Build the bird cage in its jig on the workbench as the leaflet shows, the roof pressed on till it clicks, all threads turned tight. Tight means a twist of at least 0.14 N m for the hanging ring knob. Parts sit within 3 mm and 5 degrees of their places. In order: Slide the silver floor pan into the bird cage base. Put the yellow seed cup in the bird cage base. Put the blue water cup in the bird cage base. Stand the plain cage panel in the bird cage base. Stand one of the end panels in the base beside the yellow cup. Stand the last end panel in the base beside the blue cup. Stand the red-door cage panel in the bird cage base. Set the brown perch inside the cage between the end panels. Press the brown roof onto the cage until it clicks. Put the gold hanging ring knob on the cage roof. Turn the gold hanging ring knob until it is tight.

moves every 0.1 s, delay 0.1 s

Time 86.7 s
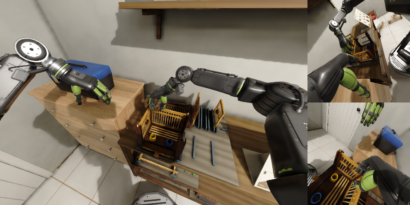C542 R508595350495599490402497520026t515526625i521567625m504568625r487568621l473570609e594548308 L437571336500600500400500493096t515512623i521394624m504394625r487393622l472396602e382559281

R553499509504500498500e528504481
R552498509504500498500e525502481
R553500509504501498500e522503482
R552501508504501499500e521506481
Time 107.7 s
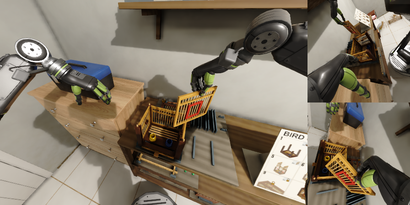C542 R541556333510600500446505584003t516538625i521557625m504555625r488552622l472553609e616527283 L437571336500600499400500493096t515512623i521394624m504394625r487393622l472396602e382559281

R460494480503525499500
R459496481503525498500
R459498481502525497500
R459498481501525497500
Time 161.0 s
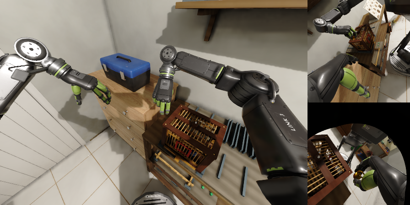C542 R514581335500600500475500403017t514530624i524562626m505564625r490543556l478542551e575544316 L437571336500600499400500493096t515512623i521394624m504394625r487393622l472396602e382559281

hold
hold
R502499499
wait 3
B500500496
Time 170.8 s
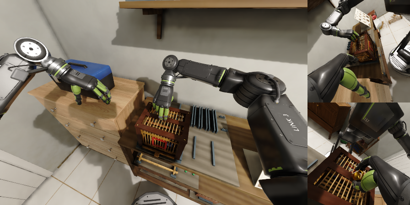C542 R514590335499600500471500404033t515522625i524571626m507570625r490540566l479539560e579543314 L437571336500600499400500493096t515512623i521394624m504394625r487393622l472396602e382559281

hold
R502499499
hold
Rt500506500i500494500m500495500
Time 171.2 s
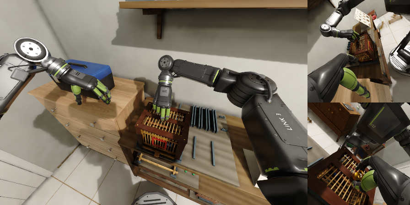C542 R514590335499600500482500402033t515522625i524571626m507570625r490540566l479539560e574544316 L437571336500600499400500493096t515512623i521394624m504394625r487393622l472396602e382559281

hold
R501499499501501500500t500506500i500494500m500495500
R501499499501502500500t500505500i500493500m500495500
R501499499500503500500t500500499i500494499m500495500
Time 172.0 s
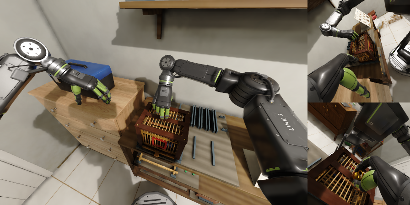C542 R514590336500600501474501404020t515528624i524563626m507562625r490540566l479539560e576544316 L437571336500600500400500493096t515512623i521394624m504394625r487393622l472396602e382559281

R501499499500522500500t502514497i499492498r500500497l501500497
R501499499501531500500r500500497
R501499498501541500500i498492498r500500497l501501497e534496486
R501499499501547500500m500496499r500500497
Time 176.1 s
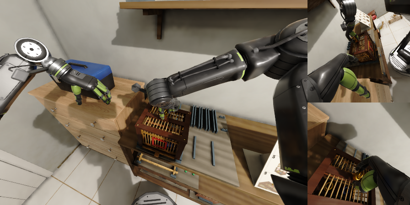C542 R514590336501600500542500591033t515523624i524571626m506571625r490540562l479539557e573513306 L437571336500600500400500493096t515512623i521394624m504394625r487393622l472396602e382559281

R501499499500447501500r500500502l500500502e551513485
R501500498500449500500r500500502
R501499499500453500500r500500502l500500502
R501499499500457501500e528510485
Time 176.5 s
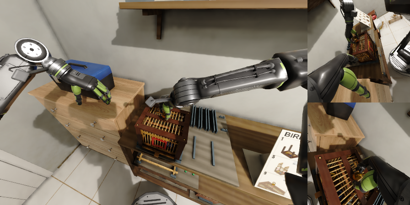C542 R514590336502600500467500594033t515523625i524571626m506571625r490540565l478539559e593518300 L437571336500600499400500493096t515512623i521394624m504394625r487393622l472396602e382559281

R501499499500460501500
R500499500500464501500
R500499500500466501500
R501499500500466500500e508528506
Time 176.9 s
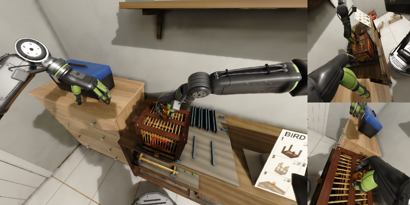C542 R514590336501600501417500556033t515523625i524571626m506571625r490540566l478539560e604525295 L437571336500600500400500493096t515512623i521394624m504394625r487393622l472396602e382559281

R501499500500465500500
R501500499500464500500
R501500498500461500500
R500500498500455500500
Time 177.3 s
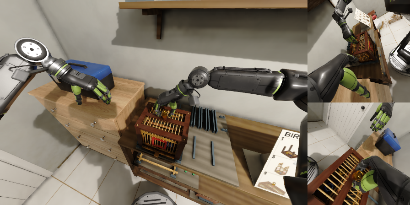C542 R514590336501600501400501505033t515523625i524571626m506571625r490540566l478539560e604537300 L437571336500600499400500493096t515512623i521394624m504394625r487393622l472396602e382559281

R500499498500450500500e473518523
R500499499500448500500
R500499499500447500500e459509524
R500500498500448500500
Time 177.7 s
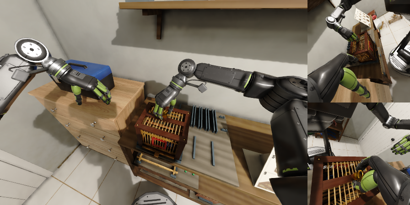C542 R514590336500600501425500434033t515523625i524571626m506571625r490540566l478539560e590543310 L437571336500600499400500493096t515512623i521394624m504394625r487393622l472396602e382559281

R501499498501450500500e456500518
R501499499501457500500
R501498499500468499500
R502500499500484499500
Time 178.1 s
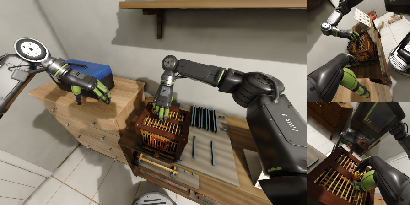C542 R514590335499600500478500402033t515523625i524571626m506571625r490540566l478539560e576544316 L437571336500600499400500493096t515512623i521394624m504394625r487393622l472396602e382559281

R502500499
hold
hold
Rt500505500i500493500m500496501
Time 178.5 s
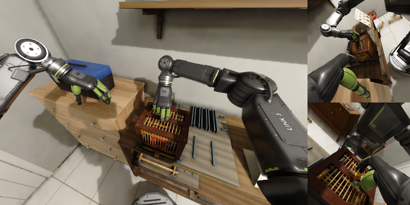C542 R514590335499600500482500402033t515523625i524571626m506571625r490540566l478539560e574544316 L437571336500600500400500493096t515512623i521394624m504394625r487393622l472396602e382559281

R500499499501501500500
R501499499501502500500t500505500i500493499m500495500
R501499499500503500500t500505500i500493500m500494500
R501499499500504500500t499500500i500494500m500494500
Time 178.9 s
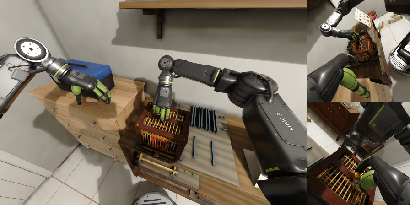C542 R514590335499600501480501402021t515528625i524563626m506565625r490540566l478539560e575544316 L437571336500600499400500493096t515512623i521394624m504394625r487393622l472396602e382559281

R501499499500506500500t500499500i500499500m500495500
R501499499500509500500t500503499i499496499m500499499
R502499499500513500500t501511497i499494498m500497498r500500499l500500499
R502499499500522500500t502517495i498491497m500494497r500500497l501500497e518497494
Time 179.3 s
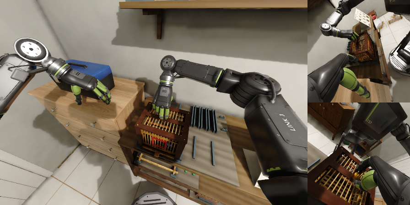C542 R514590336500600501467501406019t514528624i524562626m506563625r490540566l478539560e578544315 L437571336500600499400500493096t515512623i521394624m504394625r487393622l472396602e382559281

R501499499500531500500t503520495i498490497m500492497
R501499499501540501500i498490497r500500497l501501497
R501499499501548501500t503515496i498491497m500494497r500500497l501500497e540495481
R501499499500551500500t503512497i498492498m499495498l501500498
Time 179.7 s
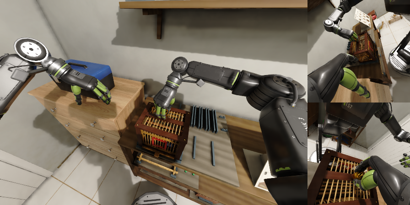C542 R514590336500600501426501432017t514530624i524561626m506562625r490540562l479540556e588544311 L437571336500600499400500493096t515512623i521394624m504394625r487393622l472396602e382559281

R501499499500551500500t503514496i498491497m499494498r500500497l500500498
R501499499501549500500t503516495i498490497m500493497l500500498e527484478
R500499499501547500500t503518494i498489496m500492497r500501497l500500498e519472479
R500499499500542501500l500501498
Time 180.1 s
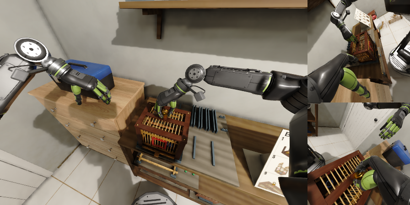C542 R514590336501600501400501501017t514530624i524561626m506562625r490540559l479540553e602538301 L437571336500600499400500493096t515512623i521394624m504394625r487393622l472396602e382559281

R501499499500537501500e501471488
R501498500500535500500t504517495i498490497m500493497r499501498l500501499
R501498499500535499500t504512497i498492498m500495498l500501499e492477496
R501499499500535500500r499501499e493490501
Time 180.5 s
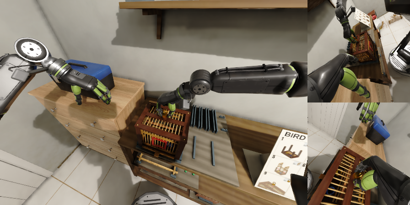C542 R514590336501600501416500554017t515530624i524561626m506562625r490542557l479541552e604526295 L437571336500600499400500493096t515512623i521394624m504394625r487393622l472396602e382559281

R501499499500535500500t503513496i498490497m500494498r500502499l500501499
R501499499500539499500t503516495m500493497
R501499499500544499500t503517495i498488496
R501499499500549500500m500492497
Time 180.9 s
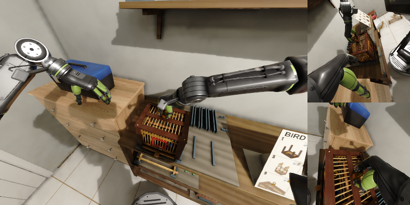C542 R514590336501600500457500590017t515530624i524562626m506562625r490543556l478542551e599521297 L437571336500600499400500493096t515512623i521394624m504394625r487393622l472396602e382559281

R501499499500551500500e453483517
R501499499500552500500
R501499499500553500500e448490513
R501499499500553500500t503515496i498490497m499494498
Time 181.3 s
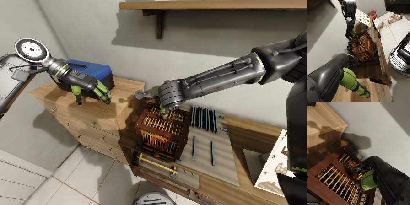C542 R514591336500600500530500595017t515529624i525561626m506562625r490543556l478542551e581515304 L437571336500600499400500493096t515512623i521394624m504394625r487393622l472396602e382559281

R502498499500552500500t503517495m499494497
R502499499500548500500t503518494i497489496m500493497e464504508
R501499499499540500500
R501498499499528500500
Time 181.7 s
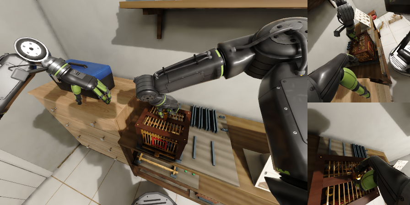C542 R514590336500600500590500544016t515529624i524561626m506561625r490543556l478542551e561514309 L437571336500600499400500493096t515512623i521394624m504394625r487393622l472396602e383559281

R501498499500513500500t503515496i498490497m500495498
Rt503513496i498492497m500496498
hold
hold
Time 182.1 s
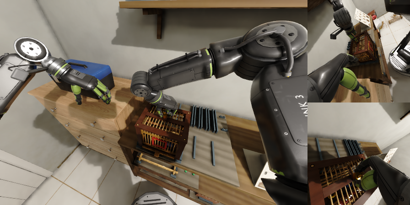C542 R514590335500600500594500533017t515529624i524561626m506562625r490543556l478542551e559515309 L437571336500600499400500493096t515512623i521394624m504394625r487393622l472396602e382559281

Rt503513497
hold
R502498499
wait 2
Rt501507499i499496499m500498500
R502498499500499500500t499500500i500500501m500500501
R502498499500497500500t500498500i500502500m500502500
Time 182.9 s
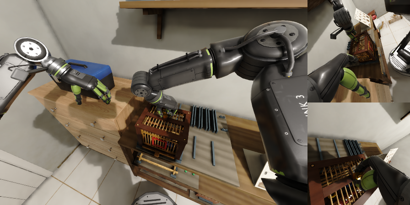C542 R514590336500600500594500534018t515528625i524562626m506562625r490543556l478542551e559515309 L437571336500600499400500493096t515512623i521394624m504394625r487393622l472396602e382559281

R501498499500496500500t500496499i500504499m500504499
R501499499500495500500t500494499i500510499m500508499r500499502l500499501
R501499499500491500500t500494500m500508500r500496504l501498505
R501499499500480501500t500498500i500505500m500505500r500499505l500499504
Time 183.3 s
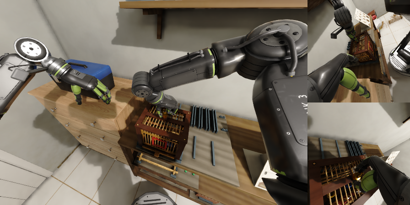C542 R515590336500600500591500541030t515523624i524569625m506568625r490543557l478541551e560515309 L437571336500600499400500493096t515512623i521394624m504394625r487393622l472396602e382559281

R501499499500469501500r500499503l501498504e518495496
R501499499500459500500r500501504l501499504
R501499499500452500500r500500504l501499504
R501500499500448500500m500500501e545503489
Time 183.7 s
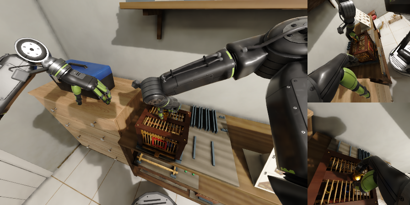C542 R514590336501600500559500580034t515522624i524572625m506571625r490541562l479539557e568513307 L437571336500600500400500493096t515512623i521394624m504394625r487393622l472396602e382559281

R501499499500447501500r500500502
R501499499500448501500l500500501e550513485
R501499499500448500500r500499501
R501499499500453500500r500499501
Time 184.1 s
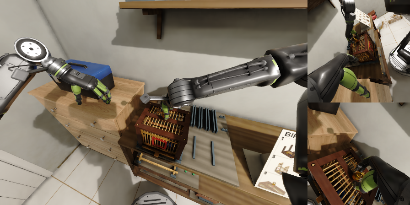C542 R514590336501600500476500597034t515522624i524571625m506571626r490541565l479539559e593518300 L437571336500600500400500493096t515512623i521394624m504394625r487393622l472396602e382559281

R501499499500457501500r500499501e529511486
R500499499500460501500
R500499500500464501500
R500500500499466501500
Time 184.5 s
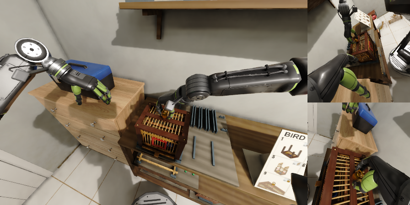C542 R514590336501600501425500566034t515522624i524571625m506571626r490540566l479539560e603523295 L437571336500600500400500493096t515512623i521394624m504394625r487393622l472396602e382559281

R500499500500466500500e509528505
R501499499500464500500
R502500499500463500500
R501499499500460500500
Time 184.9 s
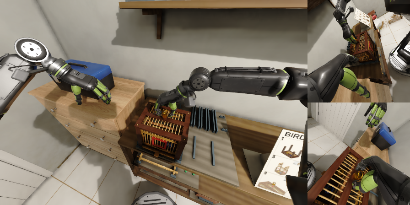C542 R514590336501600501402501520034t515522624i524571625m506571626r490540566l479539560e605534298 L437571336500600499400500493096t515512623i521394624m504394625r487393622l472396602e382559281

R500499498500455500500
R500499498500451500500e474517522
R500500498500448500500
R500499499500448500500e459508524
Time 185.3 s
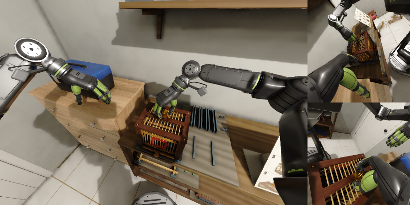C542 R514590336501600501409501459034t515522624i524571625m506571626r490540566l479539560e598541305 L437571336500600500400500493096t515512623i521394624m504394625r487393622l472396602e382559281

R500499499500447500500
R501499499500449500500e455500518
R501500498500457500500
R501499498501469500500
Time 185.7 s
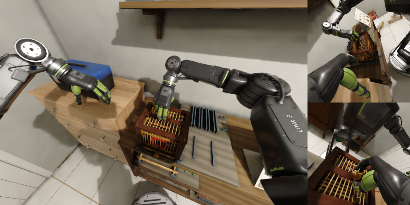C542 R514590336499600500462500408034t515522624i524571625m506571626r490540566l479539560e581544314 L437571336500600499400500493096t515512623i521394624m504394625r487393622l472396602e382559281

R502499499501484499500
R502499500501495499500
hold
hold
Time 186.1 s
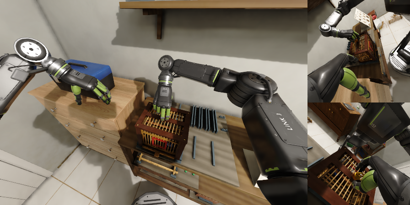C542 R514590336499600501483501402034t515522624i524571625m506571626r490540566l479539560e575544316 L437571336500600500400500493096t515512623i521394624m504394625r487393622l472396602e382559281

hold
hold
R501500498
hold
R501500499
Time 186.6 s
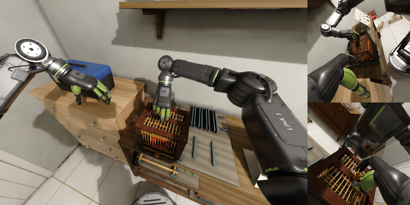C542 R514590335500600501482501402034t515522624i524571625m506571626r490540566l479539560e574544316 L437571336500600499400500493096t515512623i521394624m504394625r487393622l472396602e382559281

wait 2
Rt500503500i500496500m500496500
R501499498500501500500t500505500i500495500m500494500
R501499498500502500500i500495500m500494500
R501499499500503500500t500504500i500495500m500494499
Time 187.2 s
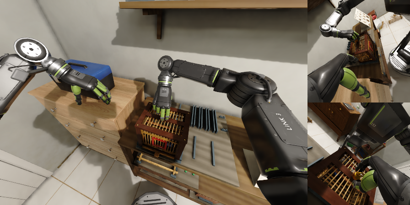C542 R514590335500600501481501402026t515526624i524568625m506567626r490540566l479539560e575544316 L437571336500600499400500493096t515512623i521394624m504394625r487393622l472396602e382559281

R502499499500504500500t500504500i500495500m500494499
R502499499500506500500t500499500i500495500m500495500
R501499499500509501500i499495500m500501500
R501499499500513501500t500502500i499499500m500499500
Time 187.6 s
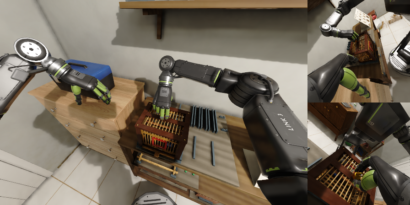C542 R514590335500600501476501403020t515527624i524563626m506563626r490540566l479539560e576544316 L437571336500600499400500493096t515512623i521394624m504394625r487393622l472396602e382559281

R502499499500522500500t501509498i499497498m500496498r500500499l500500499e518498494
R501499500500531500500t501514497i499494498m500493497r500500497l501500497
R501499500501540500500t502511497i499495498e532496487
R501499499501548500500t502511497i499493498r500500497l501501497
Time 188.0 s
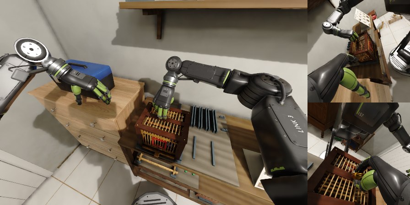C542 R514591336500600501446501416018t514529624i524562625m506563625r490540565l479539558e583544313 L437571336500600499400500493096t515512623i521394624m504394625r487393622l472396602e382559281

R501499499501551500500t501511497m499493498r500500497l501500497e539492478
R501499500500552501500t502513497i498492498l500500498
R501499500500550501500t502515496m500492497r500500497l500500498e528484478
R501499499501546500500r500500497l500500498e519475480
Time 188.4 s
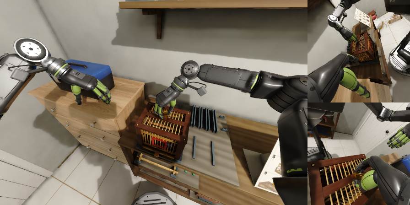C542 R514590336501600501403501474017t514529624i524561625m506561625r490540561l479539555e599540304 L437571336500600499400500493096t515512623i521394624m504394625r487393622l472396602e382559281

R501499499501542500500l500501498e510469483
R501499499500538500500t502516496i498491497r500501498l500501498
R501498499500535500500t502515496
R501499499500534500500t502513496i499492497m499493497l500501499
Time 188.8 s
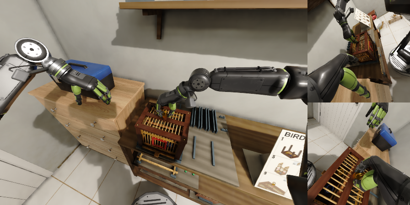C542 R514591336501600501407501537017t515529624i524562625m507562625r491540558l479540552e605529296 L437571336500600499400500493096t515512623i521394624m504394625r487393622l472396602e382559281

R501499499500535500500t502511497i499494498m499494498r499501499l500501499e491488501
R501499499500535500500
R501499499500539500500t502512497i498493498r499501499l500501499
R501499499500544500500m500493497r500502499
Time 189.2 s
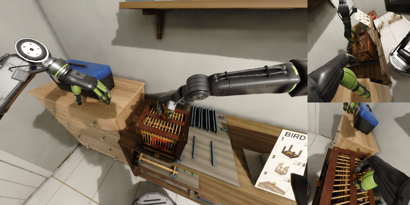C542 R514591336501600500443500582017t515529624i524562625m506562625r490541557l478541551e599521297 L437571336500600499400500493096t515512623i521394624m504394625r487393622l472396602e382559281

R501499499500549500500t502510497m500494497e461483516
R501499500500551500500t502512496
R501499499500552499500t501511497i499493498e449486516
R501498499500552500500t501513497
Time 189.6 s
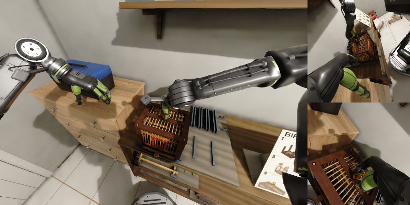C542 R514591336500600500502500600017t515529624i524561625m506561625r490543556l478542551e586516302 L437571336500600499400500493096t515512623i521394624m504394625r487393622l472396602e382559281

R502498499500553500500t502515496i499492498m500494498e452495511
R502499499500552500500t503517495i498492497m500493497
R502499499500548499500t503514496i498493498m500494498
R501498499500540500500t503516495i498493497m500493497
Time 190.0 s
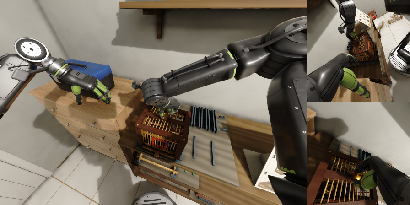C542 R514591336500600500578500563017t514529624i524561625m506561625r490543556l478542551e564515309 L437571336500600499400500493096t515512623i521394624m504394625r487393622l472396602e382559281

R501498498500527500500t502514496m500494497
R502498499500513500500t502511497i499494498m500495498
R502498499
hold
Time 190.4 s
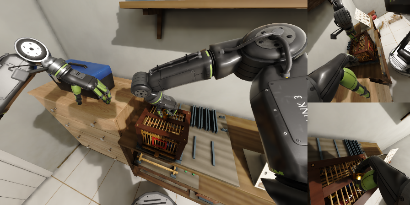C542 R514591335500600500594500533017t514529624i524561625m506561625r490543556l478542551e560516310 L437571336500600499400500493096t515512623i521394624m504394625r487393622l472396602e382559281

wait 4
R502497499
hold
hold
Rt501509498i499495499m500496499
R502498499500499500500t500503499i500498499m500499499
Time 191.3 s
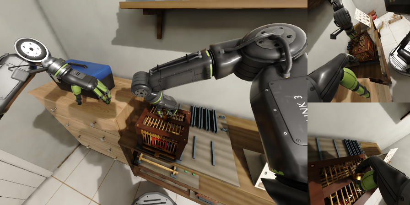C542 R515591336500600500594500534017t514529624i524561625m506561625r490543556l478542551e560516310 L437571336500600499400500493096t515512623i521394624m504394625r487393622l472396602e382559281

R502498499500497500500t500499500i500501500m500501500
R502498499500496501500t500497500i500504500m500504500
R501498499500494501500t500496500i500506500m500506500e501496498
R501499499500491500500t500494500i500508500m500508500r500498504l500498504
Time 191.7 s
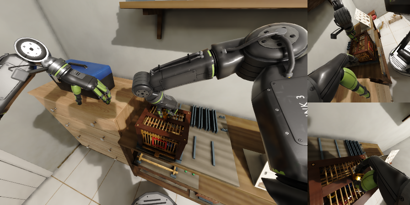C542 R515590336500600499592501539025t514525624i524565625m506565625r490543556l478542551e561515309 L437571336500600499400500493096t515512623i521394624m504394625r487393622l472396602e382559281

R501499499500481500500t501496500r500499504l500499503
R501499499500470500500t501499500r500498507l501498506
R501499499500459500500i499501500m501501500
R501499499500451501500t500502500r500500503l500500503e537499491
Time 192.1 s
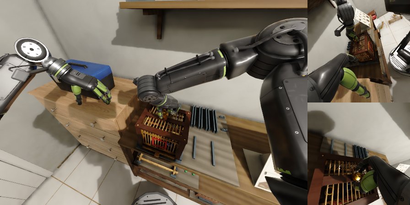C542 R515590336501600500573500568034t515521624i524570625m506571625r490541562l478540556e565514308 L437571336500600499400500493096t515512623i521394624m504394625r487393622l472396602e382559281

R501499499500448501500t500501500r500500502l500500502
R501499498500448500500r500500502l500500502e548508488
R501499498500447500500
R500499499500448501500r500500502e548515483
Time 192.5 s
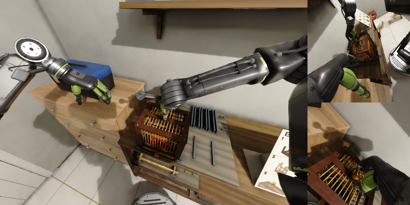C542 R514590336501600500505500600033t515523624i523571625m507571625r490541565l478540559e583515304 L437571336500600500400500493096t515512623i521394624m504394625r487393622l472396602e382559281

R501500499500452501500
R501499499500456501500e528512486
R501500499500460501500
R500499500500463501500
